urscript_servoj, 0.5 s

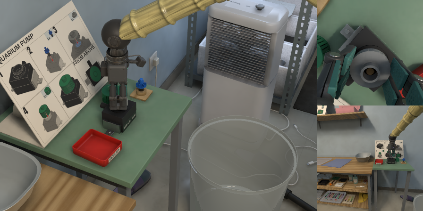R joints 117 1 3 59 -4 -58 -9, 979 -208 94, 1 0 -100, -20 98 0, 53. Torso joints 600. Camera 646 1039 1109, 13 -77 -63, -98 -18 1
servoj([2.0358, 0.0163, 0.0609, 1.0253, -0.0686, -1.0045, -0.1518])
rq_move(135)
set_torso([0.600])

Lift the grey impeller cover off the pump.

servoj([2.0168, 0.1315, 0.2822, 1.0244, -0.3644, -1.0395, -1.1759])
rq_move(157)
